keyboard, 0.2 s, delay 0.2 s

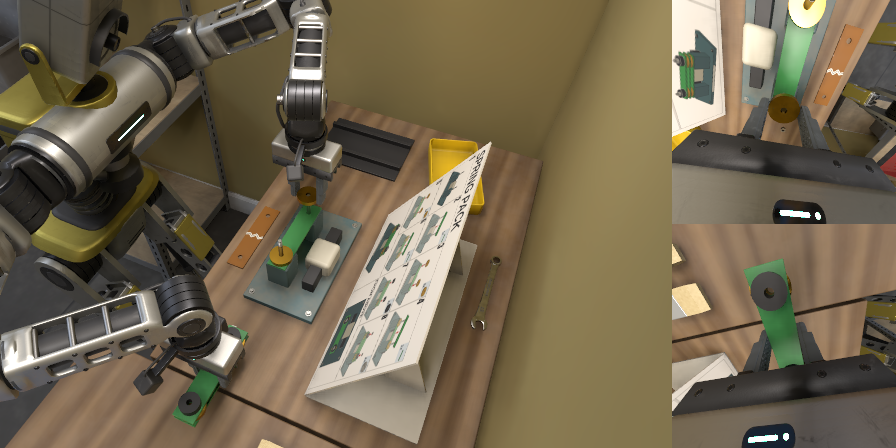R -174 762 317, 0 100 0, -92 0 40, 35. L -35 691 636, 0 100 0, -92 0 39, 41. Base. Camera 823, 2 78 63, 100 -2 0

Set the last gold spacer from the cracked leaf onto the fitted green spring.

R> x10 L> f2 w1 x10
